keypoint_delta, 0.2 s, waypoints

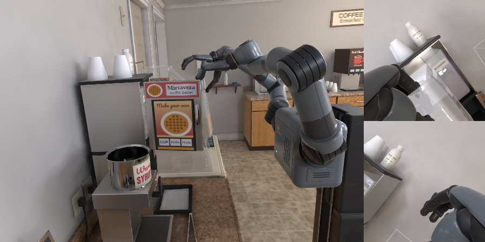R 40 123 1402, -62 78 -8, -78 -62 -8, 70, tips 16 3 124, 27 90 125, 6 91 125, -16 90 121. L 82 158 1055, -39 91 11, 90 40 -16, 3, tips 17 -32 124, 24 -53 124, 6 -51 123, -13 -50 121. Camera 712, -2 27 96, 100 6 0

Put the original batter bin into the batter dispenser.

R503499499502503501496497500t500501500i500500500m500501500r500500500 L496500507484495493492497487t507460481i499512496m500502499r501510494
